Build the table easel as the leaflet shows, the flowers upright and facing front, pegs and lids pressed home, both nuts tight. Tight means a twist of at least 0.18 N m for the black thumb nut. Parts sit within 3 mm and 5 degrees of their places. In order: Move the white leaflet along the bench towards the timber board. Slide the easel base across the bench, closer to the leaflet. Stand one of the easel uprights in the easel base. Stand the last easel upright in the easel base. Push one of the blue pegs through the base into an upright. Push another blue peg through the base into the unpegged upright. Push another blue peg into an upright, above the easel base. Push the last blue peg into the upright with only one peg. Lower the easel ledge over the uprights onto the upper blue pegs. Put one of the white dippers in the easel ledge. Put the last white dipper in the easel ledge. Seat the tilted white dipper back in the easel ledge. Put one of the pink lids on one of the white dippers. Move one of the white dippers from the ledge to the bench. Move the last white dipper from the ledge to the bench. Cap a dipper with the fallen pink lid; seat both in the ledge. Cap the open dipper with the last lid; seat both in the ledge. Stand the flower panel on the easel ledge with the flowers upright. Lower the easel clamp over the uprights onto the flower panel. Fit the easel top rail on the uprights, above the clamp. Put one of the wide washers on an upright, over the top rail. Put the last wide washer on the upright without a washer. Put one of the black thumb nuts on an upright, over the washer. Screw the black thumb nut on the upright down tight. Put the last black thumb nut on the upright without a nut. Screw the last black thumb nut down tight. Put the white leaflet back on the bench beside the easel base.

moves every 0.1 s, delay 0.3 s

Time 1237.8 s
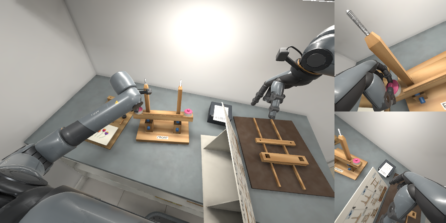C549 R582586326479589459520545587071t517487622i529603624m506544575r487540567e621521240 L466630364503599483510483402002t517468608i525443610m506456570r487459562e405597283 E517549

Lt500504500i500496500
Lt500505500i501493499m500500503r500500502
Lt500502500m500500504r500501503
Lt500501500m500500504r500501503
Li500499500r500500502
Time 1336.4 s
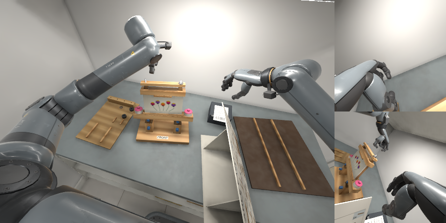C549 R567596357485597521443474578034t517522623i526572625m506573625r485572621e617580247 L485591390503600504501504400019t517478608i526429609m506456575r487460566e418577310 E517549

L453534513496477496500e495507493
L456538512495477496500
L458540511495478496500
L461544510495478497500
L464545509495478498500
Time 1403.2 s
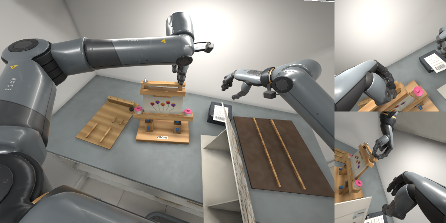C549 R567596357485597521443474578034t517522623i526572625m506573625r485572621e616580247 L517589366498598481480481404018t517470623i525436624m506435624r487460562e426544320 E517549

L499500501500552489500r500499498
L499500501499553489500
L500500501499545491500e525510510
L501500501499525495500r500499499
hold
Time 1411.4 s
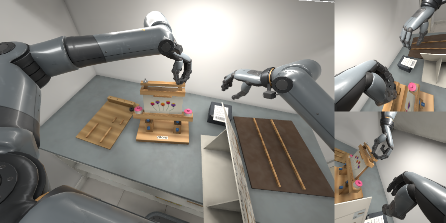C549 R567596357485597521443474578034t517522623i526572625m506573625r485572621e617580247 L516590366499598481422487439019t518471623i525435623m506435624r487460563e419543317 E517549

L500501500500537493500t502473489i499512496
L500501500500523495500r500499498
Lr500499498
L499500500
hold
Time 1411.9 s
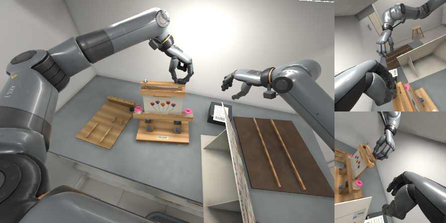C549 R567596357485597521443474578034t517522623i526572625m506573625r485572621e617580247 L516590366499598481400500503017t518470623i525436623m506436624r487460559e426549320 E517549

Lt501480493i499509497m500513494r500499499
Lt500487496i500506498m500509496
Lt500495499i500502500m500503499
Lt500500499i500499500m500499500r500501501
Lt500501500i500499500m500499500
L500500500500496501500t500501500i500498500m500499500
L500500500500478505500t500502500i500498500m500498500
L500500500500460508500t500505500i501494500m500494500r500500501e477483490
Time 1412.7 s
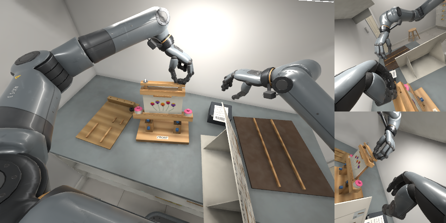C549 R567596357485597521443474578034t517522623i526572625m506573625r485572621e617580247 L516589367499598481400500506020t518471623i525435624m506434625r487458556e427550321 E517549

L500499499501452508500t500506501i501493501r500501505
L501499498501451508500m500497500r500501505
L502499498500451509500i500499501r500501506
L503500499500449510500t499500500i500502500r500500505
L504500500501447510500
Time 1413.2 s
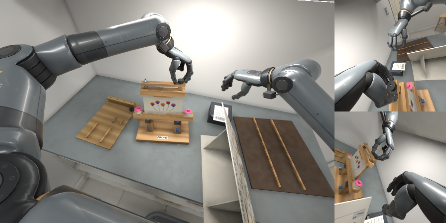C549 R567596357485597521443474578034t517522623i526572625m506573625r485572621e617580247 L516590367498598481411490456031t518476623i526428624m506429625r487459559e420544317 E517549

L503500500501447510500t499498500i500502500m500501500e531492512
L501499500501462507500t500493500i499507500m500507500r500500501
L501499500501484503500t500492500i499508500m500508500
Lt501490498i500505499m500505499r500500499
Lt502481494i499508497m500508496r500500497
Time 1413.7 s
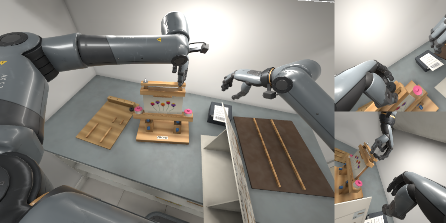C549 R567596357485597521443474578034t517522623i526572625m506573625r485572621e617580247 L517590366499598480488480403033t517478624i526428625m506428625r487460566e427539320 E517549

Lt503472488i499512495m500514493
Lt503474490i499512496r500500497
L500499500t502481494i499509498m500512496r500500497
Lt502482494i499508498r500500497
Lr500500497
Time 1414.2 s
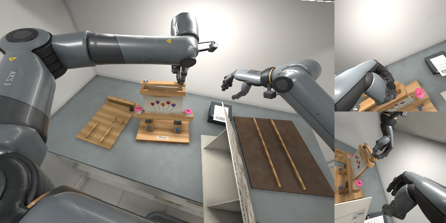C549 R567596357485597521443474578034t517522623i526572625m506573625r485572621e617580247 L517590366499598481502481402018t517469623i525436624m506433624r487460564e431538321 E517549

Lr500500497
L500500500500510499500
L499500500499523496500
L498499500499531494500t501481494r500499498
L498500500500533494500t500479493i499509497m500512495e481500492
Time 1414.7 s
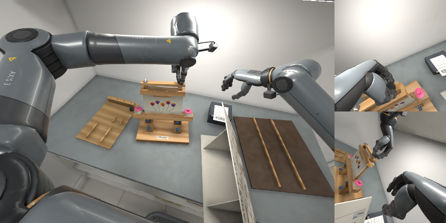C549 R567596357485597521443474578034t517522623i526572625m506573625r485572621e617580247 L517590366499598481502481402018t517469623i525436624m506434624r487460560e430538321 E517549

L498500500500533493500t500476491i499511496m500513494r500499499
L499500500500532493500t501473489i499512496m500514494r500498499
L499499501500523495500t501472489m500515494
L499499501500510498500i499512496
hold
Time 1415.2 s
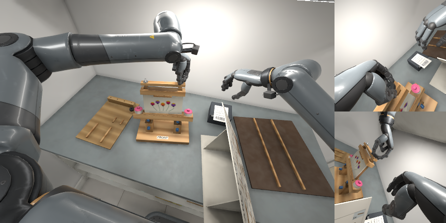C549 R567596357485597521443474578034t517522623i526572625m506573625r485572621e617580247 L517590366498598481450483415017t518469623i525437624m506435624r487459557e421540318 E517549

hold
L499500501499505499500
L499500501499510498500
L499500501500511498500
L499500501500510498500t500473489
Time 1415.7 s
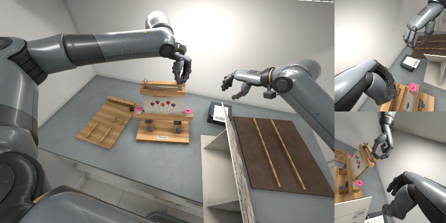C549 R567596357485597521443474578034t517522623i526572625m506573625r485572621e617580247 L517590366499598481432485428017t518469623i525437624m506435624r486457556e419541317 E517549

L500500501500507499500
hold
hold
L499500501500504499500
L499500501500509498500
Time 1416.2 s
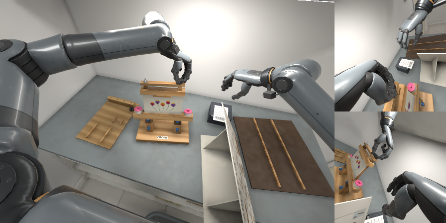C549 R567596357485597521443474578034t517522623i526572625m506573625r485572621e617580247 L516590366499598481421488440017t518469623i525437624m506435624r486457556e419542317 E517549

L499500502499511498500
L499500502499511498500t499473489
L499500502500507499500
hold
hold
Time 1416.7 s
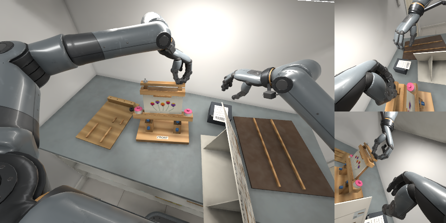C549 R567596357485597521443474578034t517522623i526572625m506573625r485572621e617580248 L516590366499598481414489450017t518469623i525437624m506435624r486457556e419543317 E517549

L499500501500505499500
L499500501500510498500
L499500502500511498500t498473489m500515493
L500500502499510498500
L500500501499507499500
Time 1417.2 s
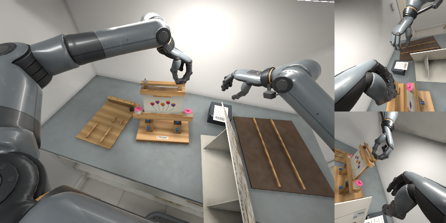C549 R567596357485597521443474578034t517522623i526572625m506573625r485572621e617580248 L516590366499598481410491457017t518469623i525437624m506435624r486457556e419544317 E517549

hold
hold
L499500501500505499500
L499500501500510498500
L500500502500511498500
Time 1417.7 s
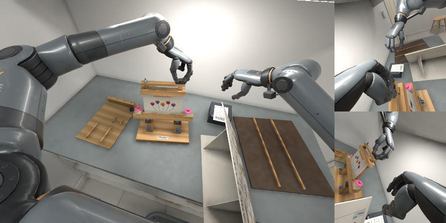C549 R567596357485597521443474578034t517522623i526572625m506573625r485572621e617580247 L516589366499598481405493471017t518469623i525437624m506435624r486457556e421546318 E517549

L500501502500511498500
hold
Lt497473489
L499500501499501500500
hold
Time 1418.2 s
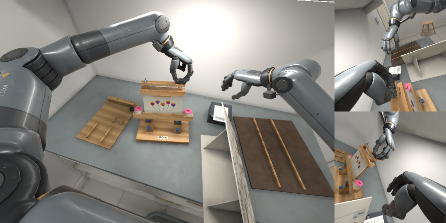C549 R567596357485597521443474578034t517522623i526572625m506573625r485572621e617580247 L516589366499598481401496485017t518469623i525437624m506435624r486457556e423548319 E517549

hold
hold
L500501501500506499500
L500501501500511498500e507501504
L500501501500512498500
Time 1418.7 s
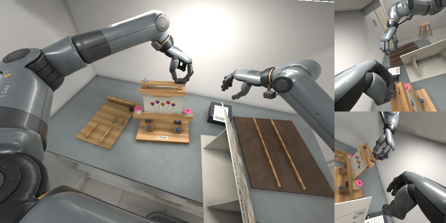C549 R567596357485597521443474578034t517522623i526572625m506573625r485572621e617580247 L516589366499598481401497487017t517469623i525437624m506434624r486457556e423548319 E517549

L500501501500512498500
L500501501499508499500
hold
hold
L500500501500487503500
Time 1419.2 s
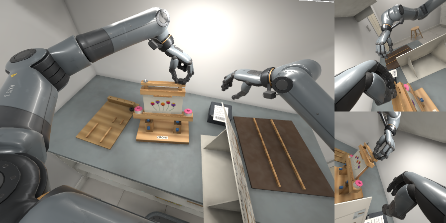C549 R567596357485597521443474578034t517522623i526572625m506573625r485572621e617580248 L516589366499598481400500504017t517469623i525437624m506434624r486457556e426549320 E517549

L500500501500476505500t498480492i500509497m500512495
L499500501500482503500t500493498i500503499m500505498
L499501501500493501500t503501500i500499500m500501500
Lt503501500i500498500m500500499
Lt502501500i500497500m500499500
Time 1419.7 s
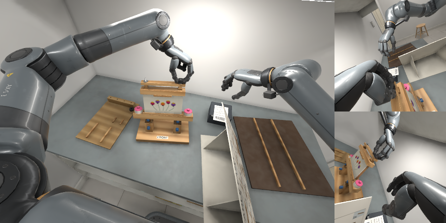C549 R567596357485597521443474578034t517522623i526572625m506573625r485572621e617580247 L516589366498598481401496488017t515469623i525437624m506433625r486457556e423547319 E517549

Lt501501500i500497500m500498500
L500500501500499500500t500506500i501494500m500495500r500501502
L500500500t500507500i501493500m500496500r500501505
Li501494501m500498500r500503506
Li500499501r500502507
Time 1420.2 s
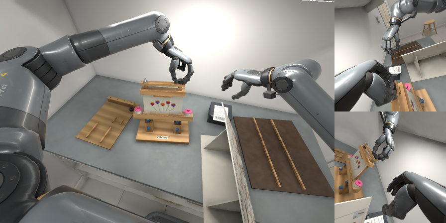C549 R567596357485597521443474578034t517522623i526572625m506573625r485572621e617580247 L516589366499598481402495481023t517472623i525433624m506431625r486457556e422547319 E517549

Lt500501501r500501505
Lr500500504
L500500500500501500500
hold
hold
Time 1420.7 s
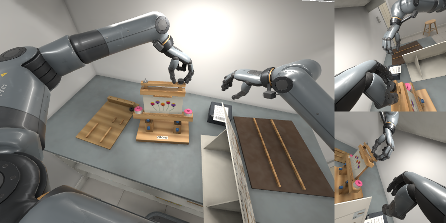C549 R567596357485597521443474578034t517522623i526572625m506573625r485572621e617580247 L516590366499598481402495481035t517479623i526427625m506428625r487460565e422547318 E517549

L500500499500498501500
L500499499500487503500
L500499500500475504500e489486494
L501499499501470505500
L501499499501472505500t500496500i500503500m500503500
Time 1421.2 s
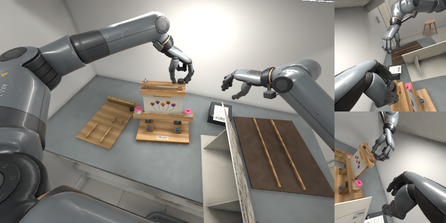C549 R567596357485597521443474578034t517522623i526572625m506573625r485572621e617580247 L516590366499598481402495480034t517479624i526428625m506428625r487460567e422547318 E517549

L501500499500482503500t500491500i499509500m500508500
L501500500t500496500i500502500m500501500
L500500501t501487497i499507498m500506498r500500498
Lt500500499i500505500m500504500r500500501
Li500502500r500500501
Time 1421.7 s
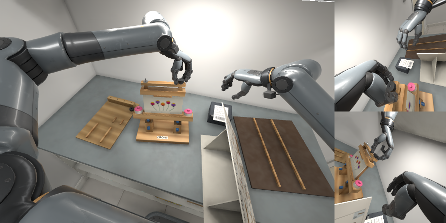C549 R567595357485597521443474578034t517522623i526572625m506573625r485572621e617580248 L516589366499598481421487440028t517475624i526431625m506431625r487460567e419541317 E517549

Lt500493498i500502499m500501499r500500501
Lt502478494i499507497m500506497r500500497
Lt503471490i499511496m500510495
Lt502474491r500500497
Lt502474490i499513496m500512495r500500497
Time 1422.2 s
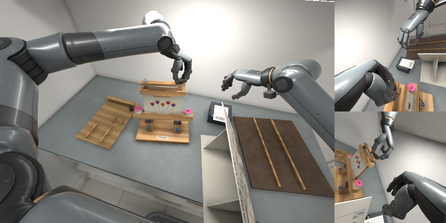C549 R567596357485597521443474578034t517522623i526572625m506573625r485572621e616579247 L516589366499598481422487439021t517472623i525435624m506435624r487460567e419541316 E517549

Lt502474490r500500497
Lt502473489i499514496r500500497
Lt503472488i499514495m500513494r500500497
L500500501500502500500
L500500501500510498500r500499497
